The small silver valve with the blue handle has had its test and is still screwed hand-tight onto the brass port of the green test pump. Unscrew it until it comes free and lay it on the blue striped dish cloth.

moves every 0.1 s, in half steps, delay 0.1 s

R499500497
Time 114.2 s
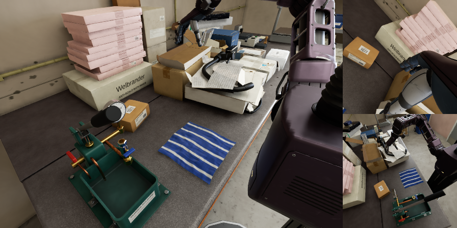C538 R508543415500600500416500554081t513490603i518589604m503590605r489590602l476588586e594510392

R501500498
R509500501499502502500
R521502504494504506500
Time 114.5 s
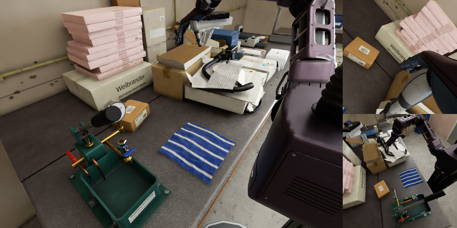C538 R509543415500600500416500554081t513490603i518589604m503590605r489590602l476588586e594510392

R537508504489506510500e543526503
R547516503485506512500e556538504
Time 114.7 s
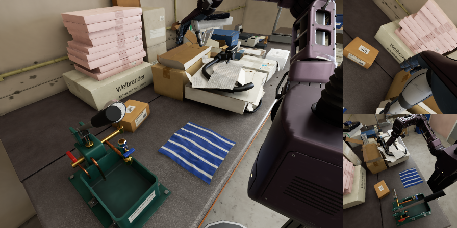C538 R511543416498600497417499555081t513490603i518589604m503590605r489590602l476588586e598513392

R552522499481506516500e565552505
R548530490476502520500e566572510
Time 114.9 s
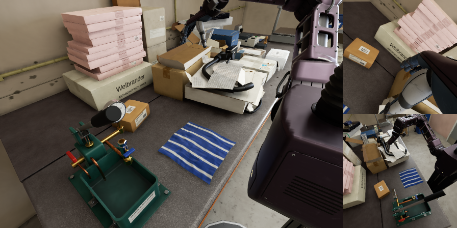C538 R516545416493599492418498557081t513490603i518589604m503590605r489590602l476588586e604518393

R537538478472498523500e560586513
R521544461469492523500e548596518
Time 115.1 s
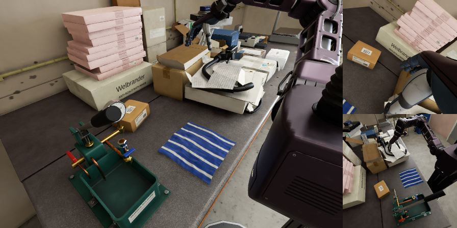C538 R520548415485598484419497558081t513490603i518589604m503590605r489590602l476588586e611526394

R503544445468486522500e529602522
R485542430469478523500e509606527
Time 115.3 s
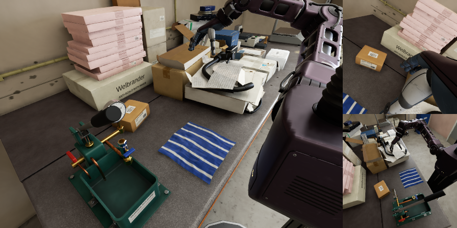C538 R522552411478594473417496556081t513490603i518589604m503590605r489590602l476588586e614535396

R471534417470472522500e491602530
R461522406476466520500e474592531
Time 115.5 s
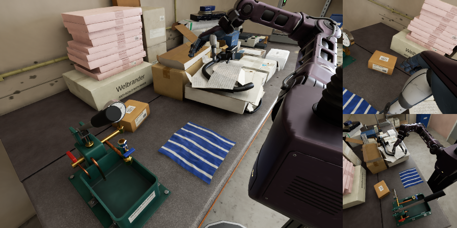C538 R520556404473589462413495550081t513490603i518589604m503590605r489590602l476588586e614545398

R457514401480464518500e461580530
R459506402483464516500
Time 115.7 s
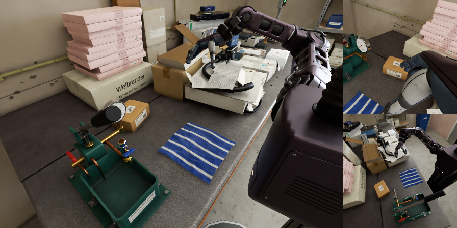C538 R517558394472583452409492540081t513490603i518589604m503590605r489590602l476588586e610553402

R465498411488468512500e448552527
R473496422492472509500e459516517
